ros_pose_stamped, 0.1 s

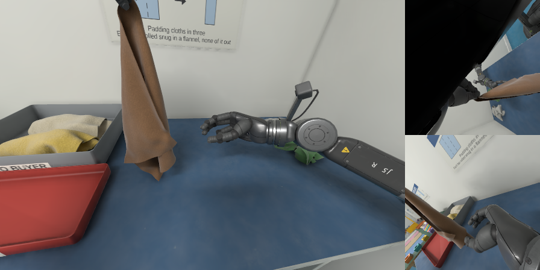R 575 -95 936, -14 95 -28, 99 15 0, 28, tips 15 25 124, 24 68 126, 6 69 126, -10 40 66, -21 39 60. L 569 48 1177, 37 -62 -69, 86 51 0, 0, tips 15 -48 124, 25 -48 125, 6 -51 127, -10 -43 56, -22 -42 51. Base. Head -10 12. Camera 286 -17 1130, 81 -17 -55, -16 -98 6
right_pose: {position: {x: 0.5752, y: -0.0953, z: 0.9363}, orientation: {x: -0.521, y: -0.607, z: -0.393, w: 0.454}}
right_gripper: {position: 0.0284}
right_thumb: {thumb_x: 0.0148, thumb_y: 0.0251, thumb_z: 0.1243}
right_index: {index_x: 0.0235, index_y: 0.0685, index_z: 0.1256}
right_middle: {middle_x: 0.0063, middle_y: 0.0686, middle_z: 0.1256}
right_ring: {ring_x: -0.0098, ring_y: 0.0402, ring_z: 0.0659}
right_little: {little_x: -0.0215, little_y: 0.0393, little_z: 0.0596}
left_pose: {position: {x: 0.5691, y: 0.0484, z: 1.1772}, orientation: {x: 0.455, y: 0.800, z: -0.194, w: 0.340}}
left_gripper: {position: 0.0000}
left_thumb: {thumb_x: 0.0149, thumb_y: -0.0478, thumb_z: 0.1242}
left_index: {index_x: 0.0254, index_y: -0.0484, index_z: 0.1252}
left_middle: {middle_x: 0.0062, middle_y: -0.0509, middle_z: 0.1266}
left_ring: {ring_x: -0.0097, ring_y: -0.0431, ring_z: 0.0557}
left_little: {little_x: -0.0219, little_y: -0.0415, little_z: 0.0509}
base: {forward: 0.0000, left: 0.0000, turn_left: 0.000}
head: {pan: -0.175, tilt: 0.208}

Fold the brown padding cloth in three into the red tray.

right_pose: {position: {x: 0.5723, y: -0.0811, z: 0.9345}, orientation: {x: -0.519, y: -0.606, z: -0.392, w: 0.458}}
right_gripper: {position: 0.0286}
right_thumb: {thumb_x: 0.0149, thumb_y: 0.0248, thumb_z: 0.1243}
right_index: {index_x: 0.0235, index_y: 0.0685, index_z: 0.1249}
right_middle: {middle_x: 0.0063, middle_y: 0.0684, middle_z: 0.1252}
right_ring: {ring_x: -0.0098, ring_y: 0.0402, ring_z: 0.0660}
right_little: {little_x: -0.0213, little_y: 0.0393, little_z: 0.0597}
left_pose: {position: {x: 0.5690, y: 0.0484, z: 1.1772}, orientation: {x: 0.455, y: 0.800, z: -0.194, w: 0.341}}
left_thumb: {thumb_x: 0.0200, thumb_y: -0.0830, thumb_z: 0.1052}
left_index: {index_x: 0.0174, index_y: -0.0302, index_z: 0.1161}
left_middle: {middle_x: 0.0041, middle_y: -0.0318, middle_z: 0.1148}
left_ring: {ring_x: -0.0098, ring_y: -0.0434, ring_z: 0.0555}
left_little: {little_x: -0.0215, little_y: -0.0415, little_z: 0.0509}
base: {forward: 0.0000, left: -0.0001, turn_left: -0.001}
